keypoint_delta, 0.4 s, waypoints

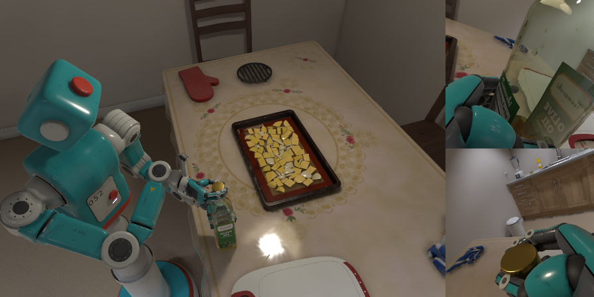R -44 642 474, 93 22 28, 29 -1 -96, 12, tips 10 17 81, 16 39 81, 4 40 83, -7 31 39, -14 28 33. L -58 805 473, 31 23 -92, -95 -1 -32, 58, tips 10 0 83, 14 -69 81, 3 -67 83, -8 -68 81, -19 -68 68. Camera 1681, -5 72 69, 100 7 0

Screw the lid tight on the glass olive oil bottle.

R499499502506499484498500507t502520492i498492497m499490493r500499499l500500500 L499502500517499504489500496t508451487i498524502m500516500r499505501l500500500
